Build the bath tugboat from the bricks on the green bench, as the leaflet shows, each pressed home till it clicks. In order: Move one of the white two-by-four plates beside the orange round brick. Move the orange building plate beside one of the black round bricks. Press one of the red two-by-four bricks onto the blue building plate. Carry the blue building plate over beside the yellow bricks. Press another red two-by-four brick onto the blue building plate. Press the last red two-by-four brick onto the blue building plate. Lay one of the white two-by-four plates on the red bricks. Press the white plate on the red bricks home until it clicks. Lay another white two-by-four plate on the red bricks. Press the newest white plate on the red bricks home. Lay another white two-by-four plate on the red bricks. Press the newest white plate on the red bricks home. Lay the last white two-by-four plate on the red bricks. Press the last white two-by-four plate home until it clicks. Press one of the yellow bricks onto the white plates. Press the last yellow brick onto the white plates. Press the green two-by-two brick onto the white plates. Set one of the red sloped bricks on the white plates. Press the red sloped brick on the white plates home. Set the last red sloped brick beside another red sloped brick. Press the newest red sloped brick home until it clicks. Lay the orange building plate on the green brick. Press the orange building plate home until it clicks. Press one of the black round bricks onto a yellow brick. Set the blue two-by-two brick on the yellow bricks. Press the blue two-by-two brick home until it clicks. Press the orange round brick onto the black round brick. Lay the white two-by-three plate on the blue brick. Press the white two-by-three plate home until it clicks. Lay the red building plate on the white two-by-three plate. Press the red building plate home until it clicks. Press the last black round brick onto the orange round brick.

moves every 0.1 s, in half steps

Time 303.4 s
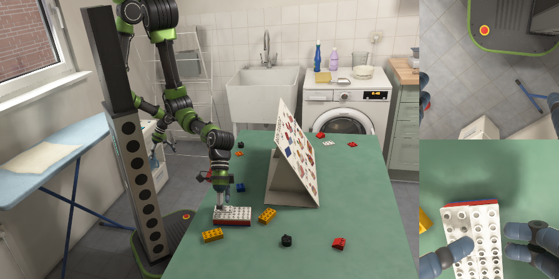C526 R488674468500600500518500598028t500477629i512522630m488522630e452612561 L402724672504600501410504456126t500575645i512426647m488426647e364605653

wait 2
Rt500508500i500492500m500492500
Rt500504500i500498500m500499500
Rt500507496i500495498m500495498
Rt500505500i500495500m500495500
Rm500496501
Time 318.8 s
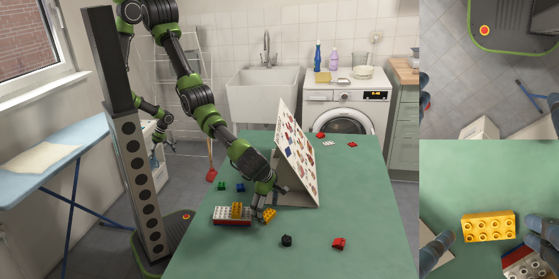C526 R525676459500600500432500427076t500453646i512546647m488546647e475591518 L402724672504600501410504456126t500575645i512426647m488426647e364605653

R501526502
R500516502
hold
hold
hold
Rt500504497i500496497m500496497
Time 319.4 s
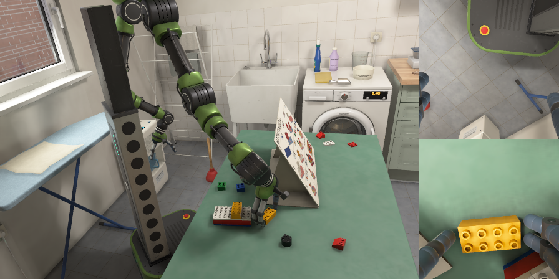C526 R525680459500600500432500427076t500453646i512546647m488546647e476589516 L402724672504600501410504456126t500575645i512426647m488426647e364605653

Rt500512486i500488487m500488487
Rt500513485i500486485m500487485
Rt500511488i500489488m500489488
Rt500507504i500497505m500497505
Rt500516504i500491507m500491507
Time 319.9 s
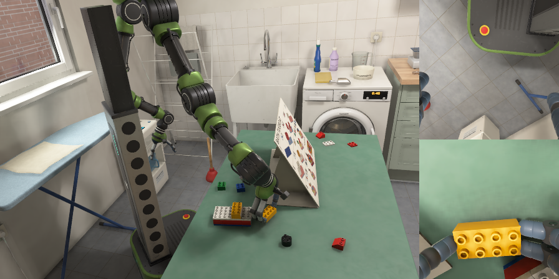C526 R525680459500600500432500427059t500461634i512537635m488537635e476589516 L402724672504600501410504456126t500575645i512426647m488426647e364605653

R498492501500498500500t500524500i500484504m500485504
R496460501500494500500i500481498m500481498
R495424497500486500500t500522492i500479493m500479493
R484394490500460500500
R473390483496436499500m500479494
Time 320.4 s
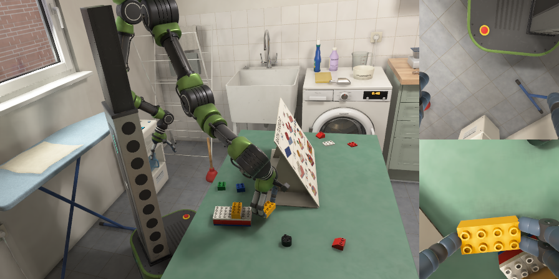C526 R525670459501600500438500422057t500463639i512537640m488537640e474592519 L402724672503600501410504456126t500575645i512426647m488426647e364605653

R464412479474426496500i500481495m500481495
R461444481451430488500
R460474486441428488500
R461488491440422494500
R465494492447414506500
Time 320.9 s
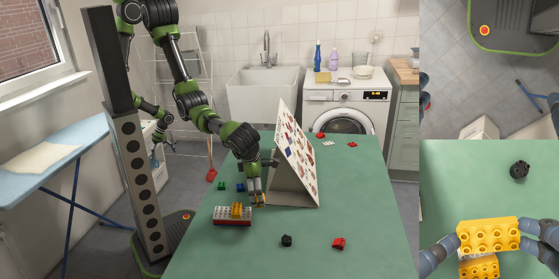C526 R517658454513595472486474404057t500463638i512537640m488537640e468600529 L402724672504600501410504456126t500575645i512426647m488426647e364605653

R467500492454410514500
R471500491464408522500
R471502493471406528500
R472498495480404534500
R472498497489404538500
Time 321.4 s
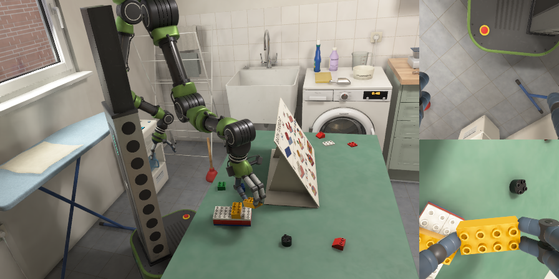C526 R511659452524589460551454427057t500463638i512537640m488537640e465604537 L402724672503600501410504456126t500575645i512426647m488426647e363605653

R474496498498406543500
R473496500508408545500
R473496502518412547500
R470496503526414547500
R468496505535418545500
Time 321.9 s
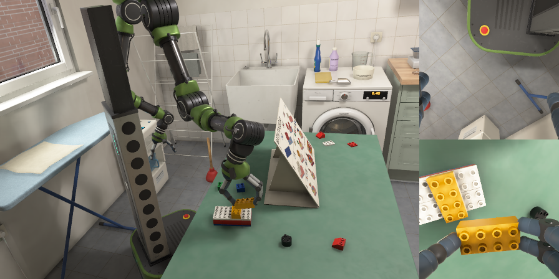C526 R506658452515597480595480477057t500463638i512537640m488537640e470601533 L402724672504600501410504456126t500575645i512426647m488426647e364605653

R465498508538418540500
R466498513528412529500
R465498518515404516500
R465498525505400503500
R464498529500398500500
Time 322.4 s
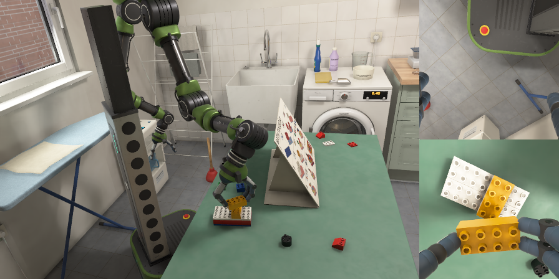C526 R498658454500600502591499540057t500463638i512537640m488537640e469602534 L402724672503600501410504456126t500575645i512426647m488426647e364605653

R464498531500398498500
R466500531499396498500
R465508533500396498500
R469522536499402498500
R475552529499424498500
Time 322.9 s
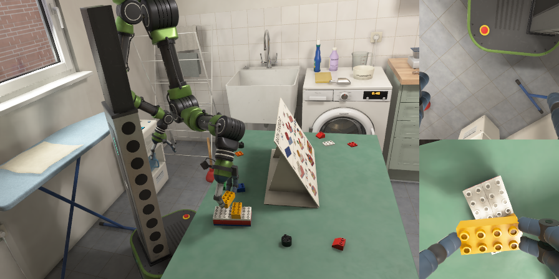C526 R491660461500600503539497592057t500463638i512537640m488537640e457610551 L402724672504600501410504456126t500575645i512426647m488426647e363605653

R483576519499452498500
R491566510
R497538505500492500500
hold
hold
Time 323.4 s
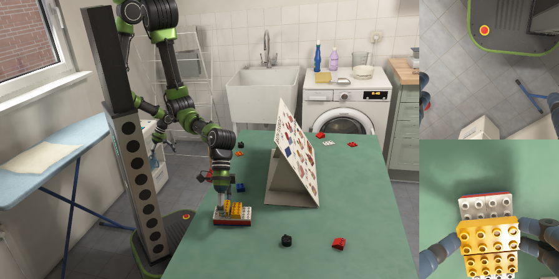C526 R489671463500600503518497598057t500463638i512537640m488537640e454611556 L402724672504600501410504456126t500575645i512426647m488426647e364605653

hold
hold
R506500499
R513504497
R513504497498500500500
R509504498
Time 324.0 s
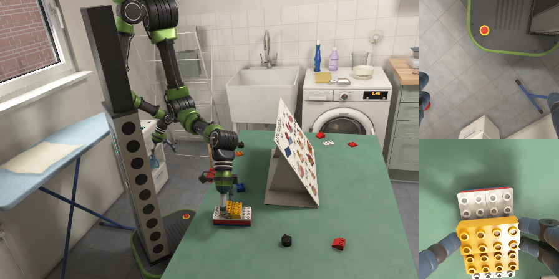C526 R491671462500600502518498598057t500463638i512537640m488537640e455611555 L402724672504600501410504456126t500575645i512426647m488426647e364605653

R502504500
R500504502
R500506502
R498506501
hold
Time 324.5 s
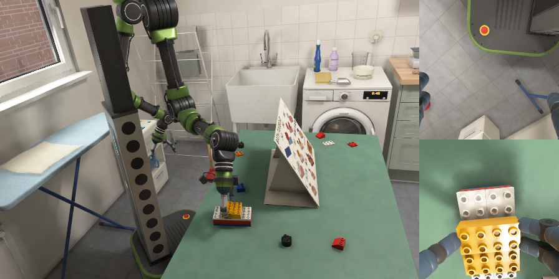C526 R491672462500600502518498598057t500463638i512537640m488537640e455611555 L402724672504600501410504456126t500575645i512426647m488426647e364605653

hold
R500516502
R500526502
R500536502t500522494i500481495m500481495
R499542504
R499540504t500522493i500481496m500481496
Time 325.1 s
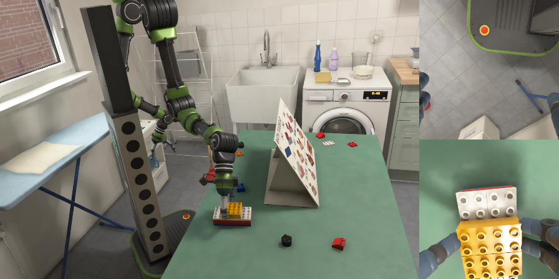C526 R491673462500600501518499598057t500464637i512538639m488538639e455611555 L402725673504600501410504456126t500575645i512426647m488426647e364605653

hold
hold
hold
hold
R499508504t500517496i500486498m500486498
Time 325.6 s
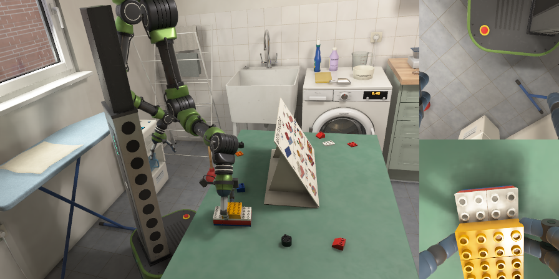C526 R491675462501600501518499598057t500463636i512538639m488538639e455611555 L402725673504600501410504456126t500575645i512426647m488426647e364605653

R499492504t500506499i500495500m500495500
R499486504t500500501i500501501m500501501
R500484502t500499503i500502503m500502503
R500484502t500498505i500502505m500502505
R497484503t500497507i500502506m500503506
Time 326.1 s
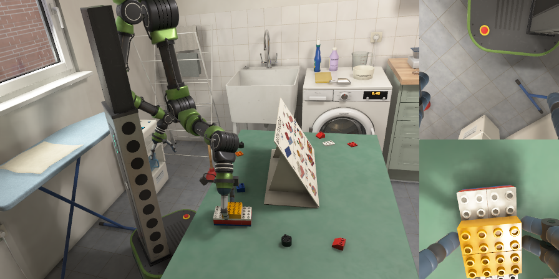C526 R492673462500600502518498598064t500461640i512541643m488541643e455611555 L402724672503600501410504456126t500575645i512426647m488426647e363605653

R497482503t500493507i500505505m500505505
R498478501t500494504
R500470500t500495501m500502501
R500466500t500498500
R500474500
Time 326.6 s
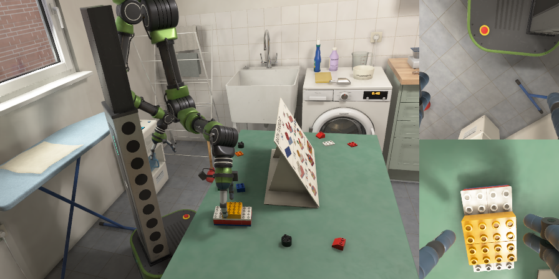C526 R491667462500600502518498598075t500453645i512546647m488546647e455611555 L402724672504600501410504456126t500575645i512426647m488426647e363605653

R500484502
hold
hold
hold
R498482526t500504497i500496497m500496497
R497468555t500512486i500488487m500488487
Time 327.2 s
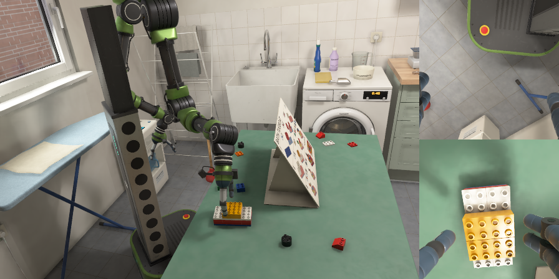C526 R491666463500600502518498598074t500454645i512545646m488545646e455611556 L402724672504600501410504456126t500575645i512426647m488426647e364605653

R495468600500498500500t500513484i500487484m500487484
R495480634t500508494i500496497m500496497
R494494657498496500500t500509498i500495499m500495499
R494504663t500501500i500500499m500500499
R494528657t500507495i500493495m500493495
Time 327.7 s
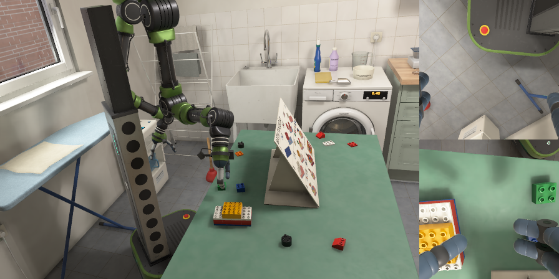C526 R491662489500600500517500599045t500470633i512532636m488532636e443613576 L402724672503600501410504456126t500575645i512426647m488426647e363605653

R493554642500498500500t500513492i500489494m500490494
R494580605t500498498i500500497m500501497
R497586565t500494500m500503498
R499566531m500505500
hold
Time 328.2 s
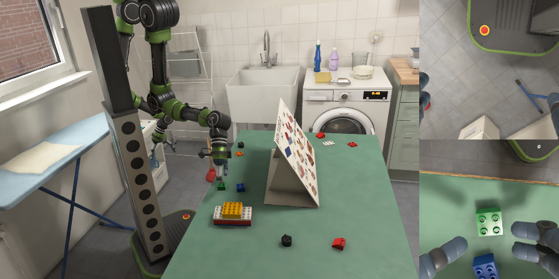C526 R490676510500600500516500599043t500469629i512530631m488530631e430610587 L402724673504600501410504456126t500575645i512426647m488426647e364605653

hold
hold
hold
R498516500500498500500
R497530497
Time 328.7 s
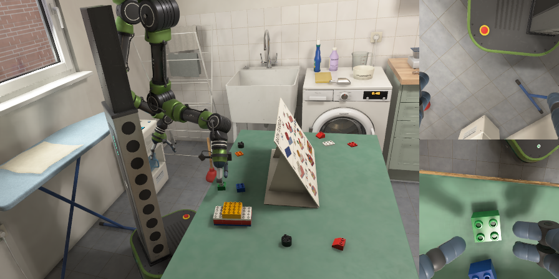C526 R490678511500600500515500599045t500468629i512531631m488530631e430610587 L402724672504600501410504456126t500575645i512426647m488426647e364605653

R497536495500498500500
R499530498
hold
R500508500
hold
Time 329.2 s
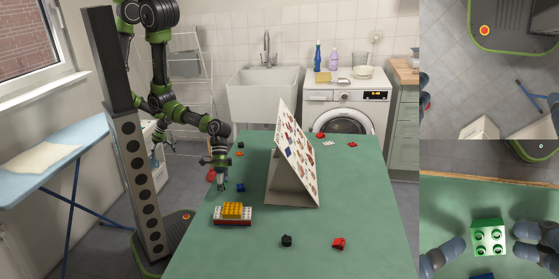C526 R489683510500600500515500599045t500468629i512531631m488530631e431610586 L402724672504600501410504456126t500575645i512426647m488426647e364605653

R500500500
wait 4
R500500498
hold
hold
hold
Rt500504500i500496500m500496500
Rt500512500i500488500m500488500
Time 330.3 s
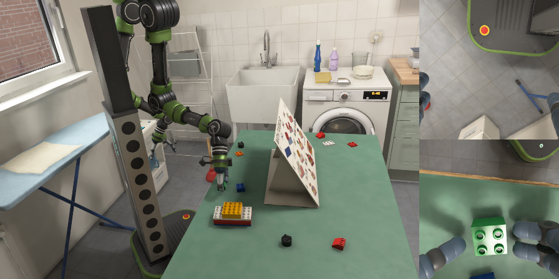C526 R490683510500600500515500599044t500469629i512531631m488530631e431611586 L402724672504600501410504456126t500575645i512426647m488426647e364605653

Rt500512500i500488500m500488500
Rt500512500i500488500m500488500
Rt500502499i500499499m500499499
Rt500507495i500495497m500495497
Rt500512491i500492494m500492494
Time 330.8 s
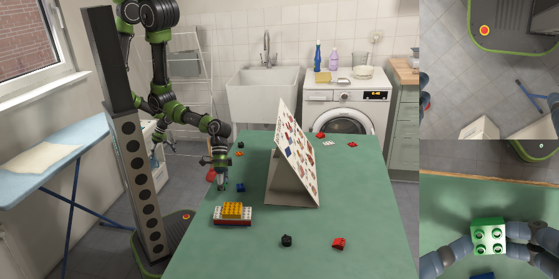C526 R489683510500600500515500599027t500477630i512522631m488522631e431611586 L402725672504600501410504456126t500575645i512426647m488426647e364605653

Rt500513492i500490495m500490495
R500494500t500513493i500489495m500489495
R501466494
R506434485t500512494
R520410451m500488495
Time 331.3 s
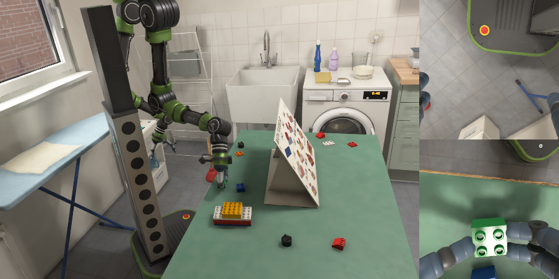C526 R490679509500600500515500599025t500479628i512522630m488522630e431611586 L402724672504600501410504456126t500575645i512426647m488426647e364605653

R532408417502502499500
R546430383504502499500
R553458364
R557482355504502501500
R558492351504504501500
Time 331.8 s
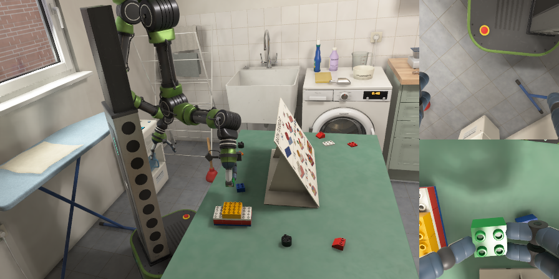C526 R499666486501600503516497599025t500479628i512522630m488522630e448613570 L402724672504600501410504456126t500575645i512426647m488426647e364605653

R558498351504504499500
R554504359
R540530392502502499500
R526554434
R511552472
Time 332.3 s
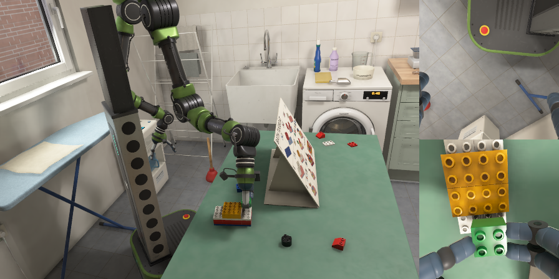C526 R509670460501600506518494598025t500479628i512522630m488522630e464608545 L402724672504600501410504456126t500575645i512426647m488426647e364605653

hold
hold
hold
hold
hold
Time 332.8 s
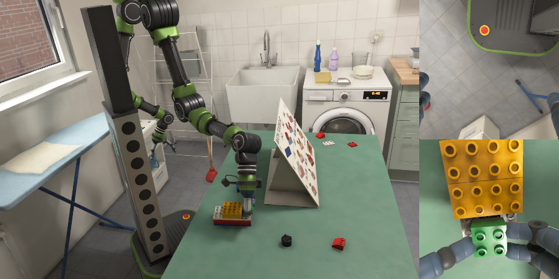C526 R510673459501600506518494598025t500479628i512522630m488522630e465607544 L402724672504600501410504456126t500575645i512426647m488426647e364605653

R493502504498498500500
R488502507
R488504507498498500500
R493502504498498500500
R495504503
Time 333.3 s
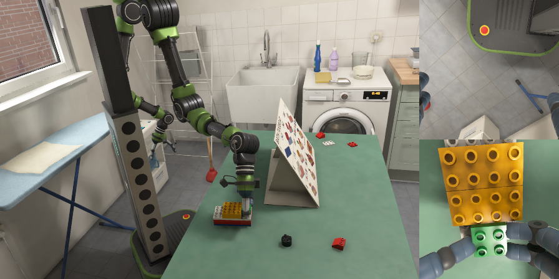C526 R509674459501600505517495598025t500479628i512522630m488522630e463608546 L402724672504600501410504456126t500575645i512426647m488426647e364605653

R498506501
R498506501
R500506502t500511495i500488495
hold
hold
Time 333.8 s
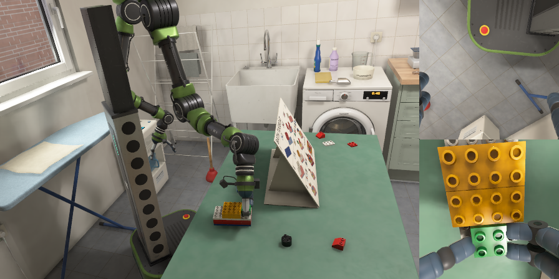C526 R509675459501600504516496599025t500479628i512522630m488522630e463608546 L402725672504600501410504456126t500575645i512426647m488426647e364605653

R500514502
R498524501
R498532501
R498534501
R500534502t500512494i500489496m500489496
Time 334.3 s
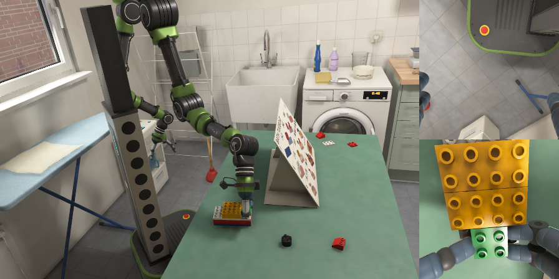C526 R508676459502600503516497599025t500480626i512522629m488522629e464607545 L402725673504600501410504456126t500575645i512426647m488426647e364605653

hold
hold
hold
hold
R499514504t500505498i500494499m500494499
R499500504t500500501i500499500m500499500
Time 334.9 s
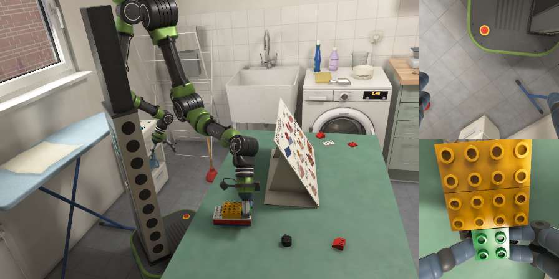C526 R508677459502600503516496599025t500480625i512523628m488523628e464607545 L402725673504600501410504456126t500575645i512426647m488426647e364605654

R499494504t500498500i500501500m500501500
R500490502t500498500i500502500m500502500
R500490502t500497500i500503500m500503500
R498488501t500493501i500506500m500506500
R497482503t500492503i500506501m500506501
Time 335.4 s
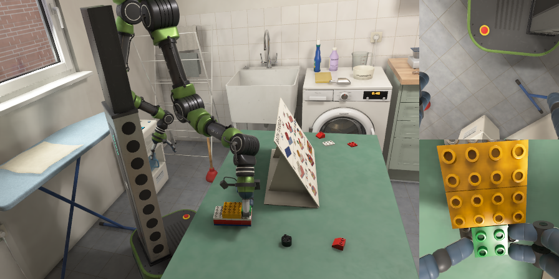C526 R509675459501600504516495599034t500475626i512527629m488526629e463608546 L402724672503600501410504456126t500575645i512426647m488426647e363605653

R497476503i500504501
R500470502t500496502i500502501m500502501
R500462502t500498501m500501501
R500446502i500500501
R500430502t500499501
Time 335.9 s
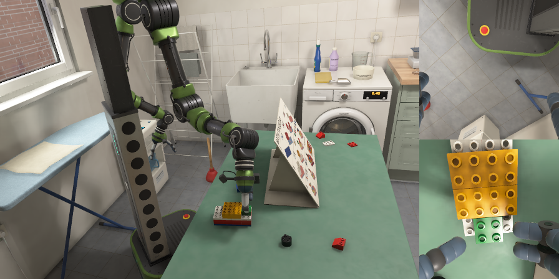C526 R508669459501600504516496599045t500469629i512531630m488531630e463608546 L402724672503600501410504456126t500575645i512426647m488426647e363605653

R500406502
R498388501
R498380501
R498392501
R500426502
